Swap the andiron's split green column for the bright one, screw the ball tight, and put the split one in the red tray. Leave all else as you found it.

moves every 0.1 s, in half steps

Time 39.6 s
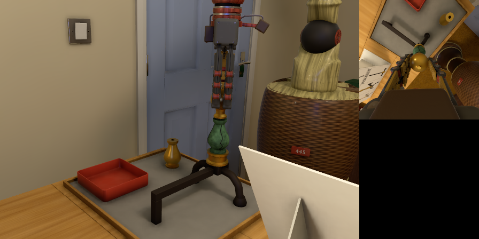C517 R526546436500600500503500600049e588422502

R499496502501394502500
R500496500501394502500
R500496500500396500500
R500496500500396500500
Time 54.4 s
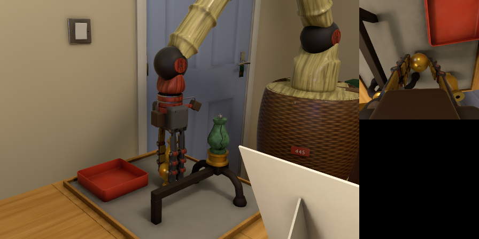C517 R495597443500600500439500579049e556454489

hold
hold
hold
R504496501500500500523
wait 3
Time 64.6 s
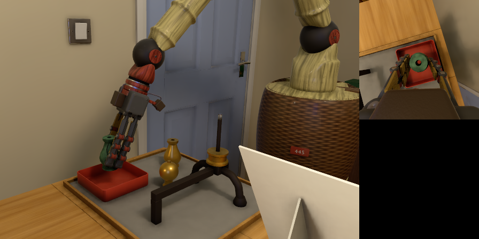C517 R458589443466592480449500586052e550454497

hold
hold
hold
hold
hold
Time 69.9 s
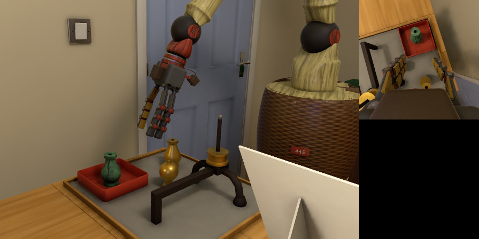C517 R481573459466592480450500587074e569433510

R582496565500502500500
R582494565500504500500
R579494562
R569496554501502498500
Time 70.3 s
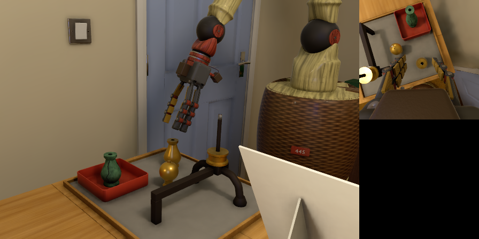C517 R500572474465592481453500588074e581426517

R553498544501502498500
R536496531
R522498518
hold
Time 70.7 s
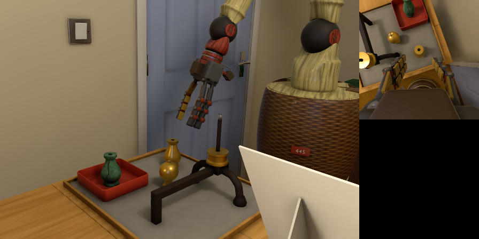C517 R508572480465592481453500589074e586423521

hold
hold
R502496501500502500500
R502498501500502500503
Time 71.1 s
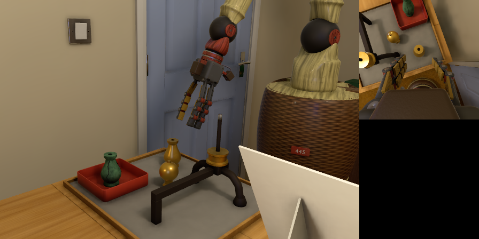C517 R508572480466592482454500589074e586423521

R498510499
R491524497
R483544493
R478560490
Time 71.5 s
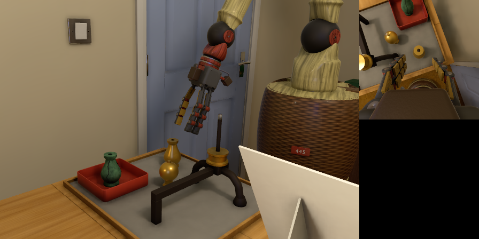C517 R506578479466592482454500589077e581426518

R475574487
R473578485
R476570489
R481554491
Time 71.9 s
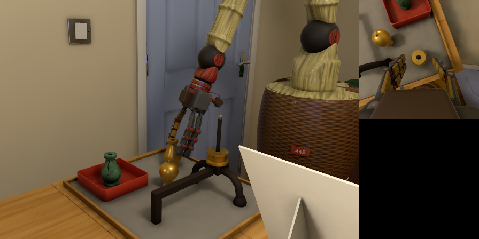C517 R500594476466592483454500589077e568438512

R486538494
R493524496
R496510499
Re515516508
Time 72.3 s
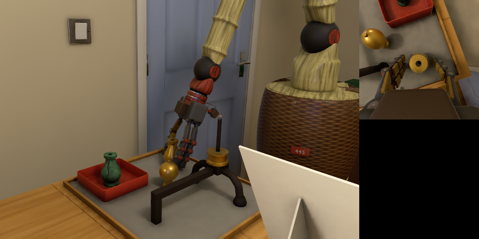C517 R498601475466592482454500589077e564444509

hold
hold
R502496501500500500461
Re512510507
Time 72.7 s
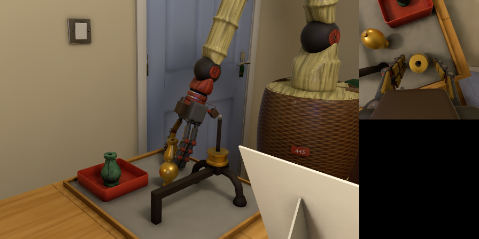C517 R498601475466592482454500589077e564444509

Re512510507
hold
hold
hold
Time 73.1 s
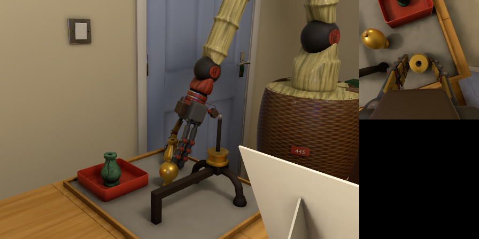C517 R498601475466592482454500589056e566445510

hold
hold
hold
hold
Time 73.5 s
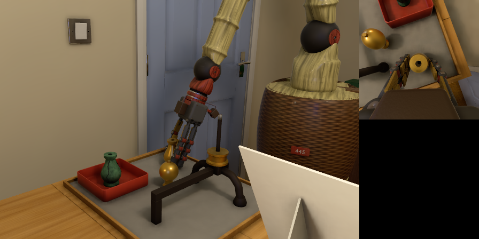C517 R498601475466592482454500589052e566445510

R501494504
R501480504
R502460501
R505434496500498500500
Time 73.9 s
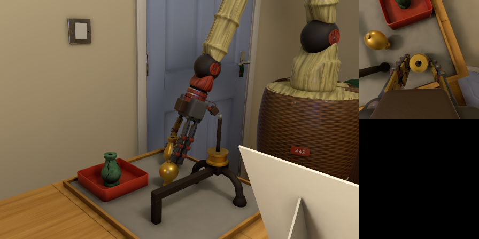C517 R498598475466592482454500589051e568442511

R512416490500496500500
R521404479500494500500
R528402468500492500500
R531402459500490500500
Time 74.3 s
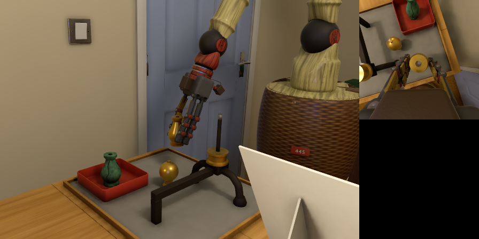C517 R501582472466592481451500587051e579431515

R535404456500488500500e560460513
R536406454500488500500e558464514
R541410450499486498500e554468513
R543414443498486499500
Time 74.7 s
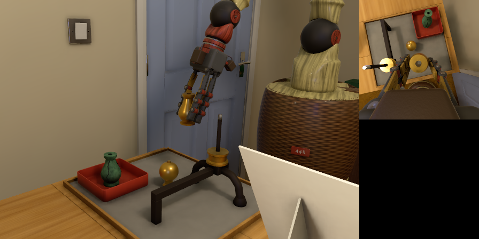C517 R509560461468592478443499582051e592422518

R548422439499484498500
R553430434500482500500
R556438429500482500500
R554452431498482499500
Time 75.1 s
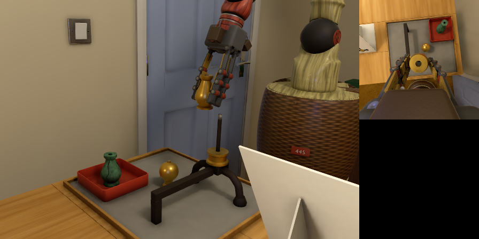C517 R518548449470592475435499576051e601417520

R548468439498484499500
R532494461498488499500
R517510480
R506512494500496500500
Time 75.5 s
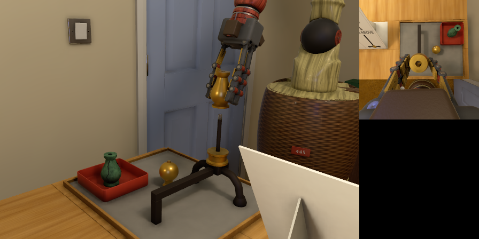C517 R526544437473592472428500569051e603417518

hold
R501494502
hold
hold
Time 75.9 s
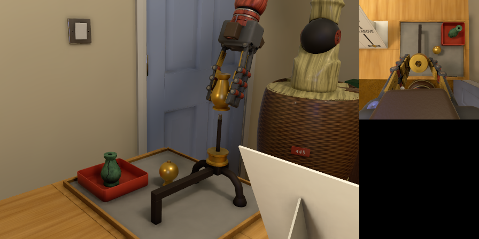C517 R526545437473592472427500568051e602417518

hold
R499496502
R499496502
hold
R501496502
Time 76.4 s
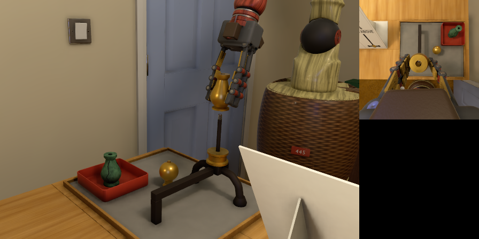C517 R526545437473592472427500568051e602417517

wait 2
R501498502
R501500502
R501502502
R501504502
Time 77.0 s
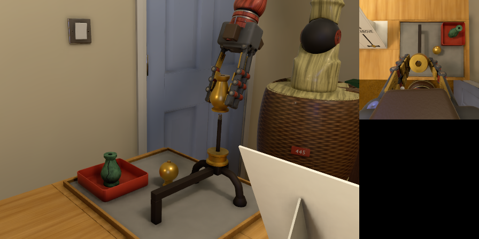C517 R526546437473592472427500568051e602418517

R501506502
R503508503
R503508503
R501508504
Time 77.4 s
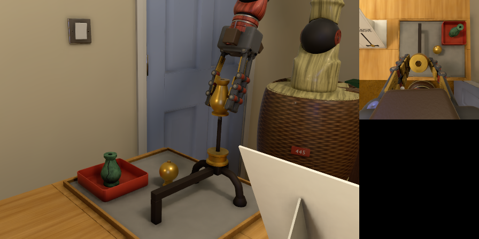C517 R526549437473592472427500568051e601418516

R501506502
R501506502
R501506502
R501508502
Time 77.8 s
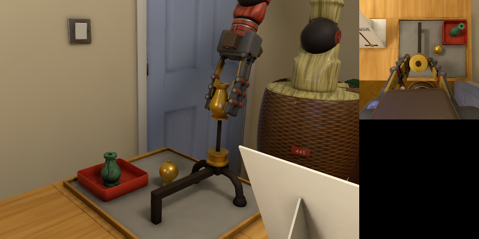C517 R526551437473592472427500568051e600419515

R501504502
hold
hold
R503510503
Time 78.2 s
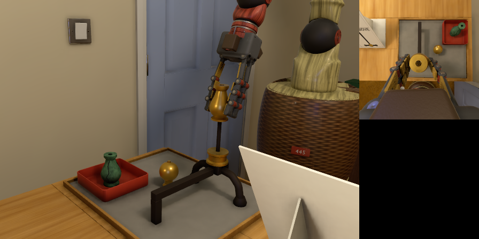C517 R526552437473592472427500568051e600420515

R502526501
R503548503
R504570505
R499572502
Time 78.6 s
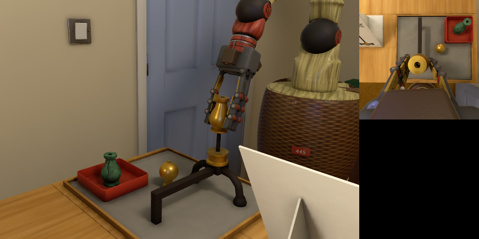C517 R526562436474592472427500568051e596423511

R502556506
R502544506
R502536506
R501526504
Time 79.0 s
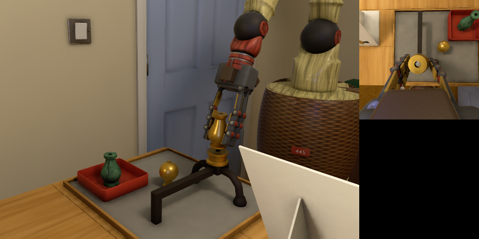C517 R526571437474592471427501568051e592427507

R501516504
R501506504502500501500
hold
hold
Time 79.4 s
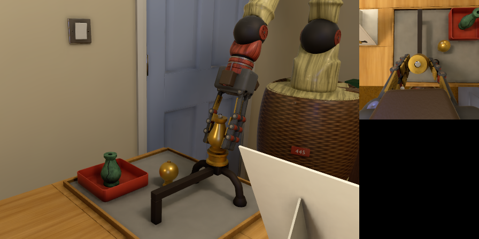C517 R526572437474592471427501569051e591428506

hold
R502496501500500500500
hold
hold
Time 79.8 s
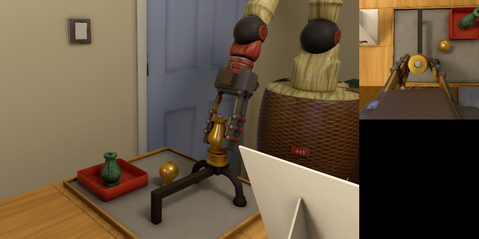C517 R526573437474592471427502569051e591428506

R501494502
R501496502501500502519
R501498504
R501498504502500501500
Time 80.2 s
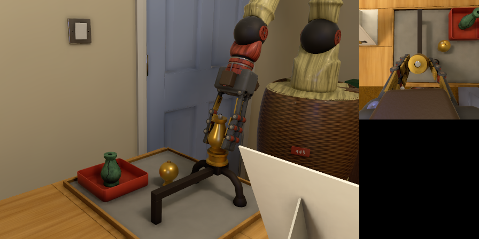C517 R526573437474592471427501569051e591428506

hold
hold
hold
hold
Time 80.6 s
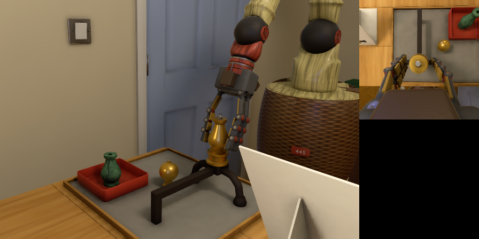C517 R526573437473592472427500569070e591428505

hold
hold
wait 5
R503490503
R507478508
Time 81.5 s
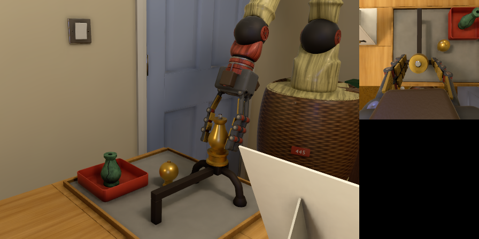C517 R526572437473592472427500569070e591428506

R513458515
R519434521
R523416527
R526404530
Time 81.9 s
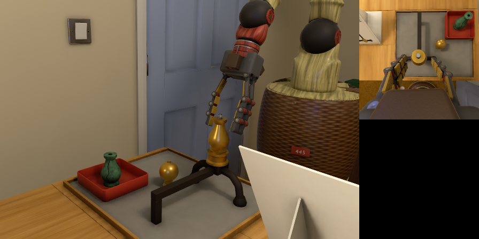C517 R530560441473592471427500569070e599421514

R511406528501502498500
R470418519505508496500
R430446511508512491500
R403480502511514488500
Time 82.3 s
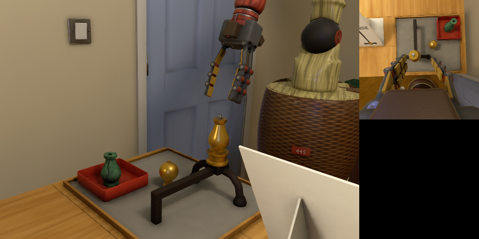C517 R528545445473593474430500571070e603416520

R396512500511514488500
R406542499511512488500
R423564502510510491500
R444584502510508491500
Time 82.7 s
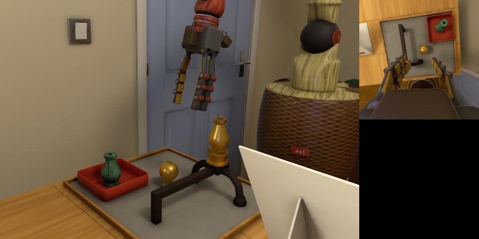C517 R507550445481597484437501577070e585424509

R463592503508504491500
R477590501506502494500
R485578500505502496500
R494556502503502497500
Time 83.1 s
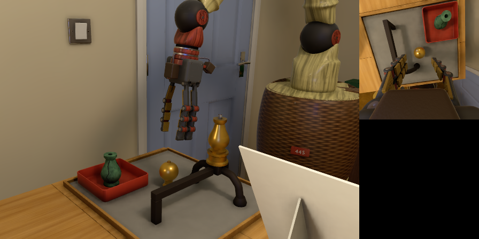C517 R498571445488599491439500579070e571435500

R499532502
R501510502
R502500501
hold
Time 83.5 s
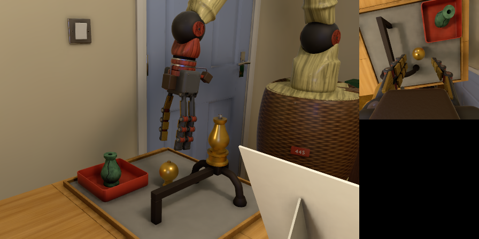C517 R498576445489599491440500580070e569438499

R502498499500500500500
R500502500501500498497
R499512498505500494500
R496530495508500491500
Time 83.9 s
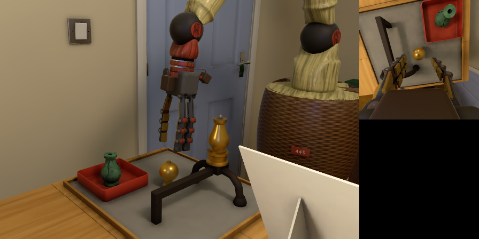C517 R497577445491599493440500580070e567439498

R493552492511500488500
R493564490510500486500
R496564493506500492500
R500556500503500497500
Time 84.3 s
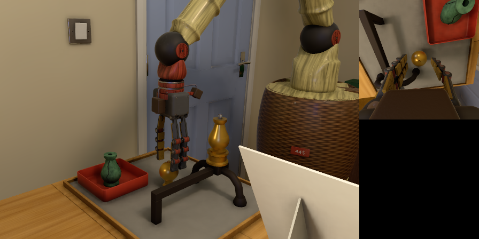C517 R495589443499600499440500580067e559451491

R503540503
R504524501
R504510501498500501500
hold
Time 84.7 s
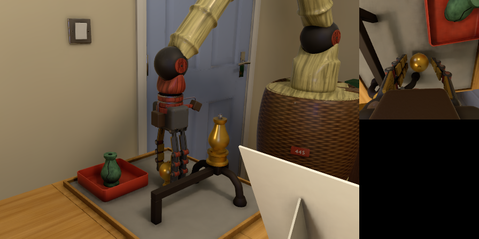C517 R495597443500600500440500580067e556455489

hold
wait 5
R504496501500500500471
hold
R502496501
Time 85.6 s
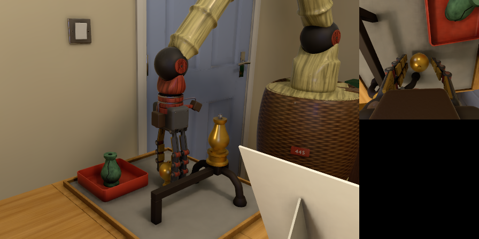C517 R496597443500600500440500580067e556455489

hold
hold
hold
hold
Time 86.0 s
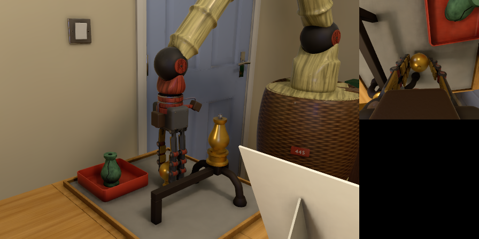C517 R495597443500600500440500580051e556455489

hold
hold
hold
R502490501
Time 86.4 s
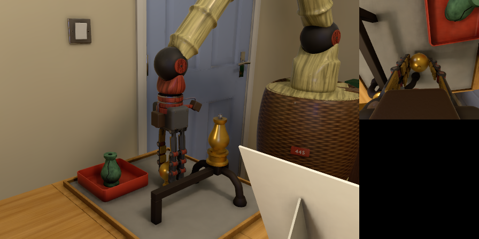C517 R495597443500600500440500580049e556455489

R502478501
R502458501
R504436501
R511418503
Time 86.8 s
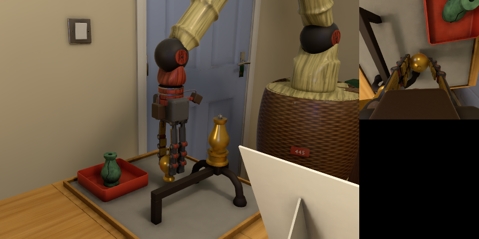C517 R496590443500600500440500580049e559450491

R521406506
R528402508500498500500
R532400509
R537402512502498499500
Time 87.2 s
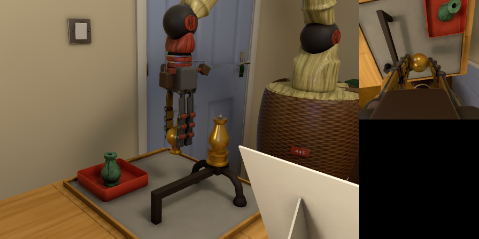C517 R501571444499600499439500579049e568438497

R536402510502496499500
R540404507501496498500
R546406501501494498500
R554410492502492499500
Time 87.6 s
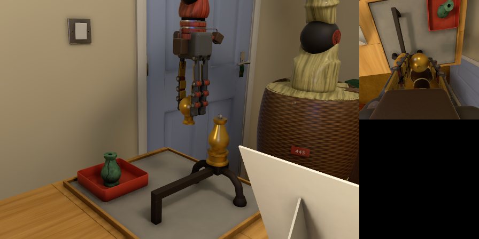C517 R509551446500600500436500577049e578426503

R563420481500490500500
R568438469499488498500
R566464461501486498500
R554490463501486498500
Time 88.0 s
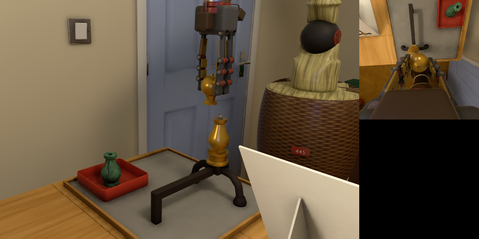C517 R522539440499600500430500572049e588420505

R532512476
R514518490
R504510501498498501500
hold
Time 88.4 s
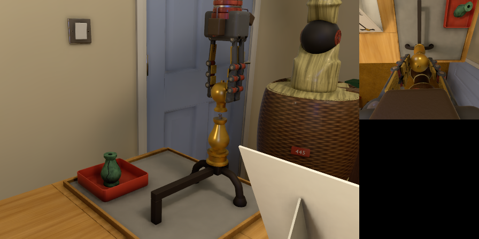C517 R526542436500600500427500569049e589421503

hold
hold
hold
R500496500
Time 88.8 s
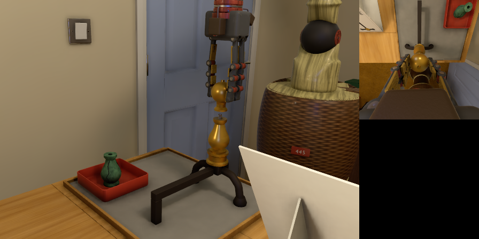C517 R526542436500600500427500568049e589421503

R500498500
R501502502
R501504502
R501504502
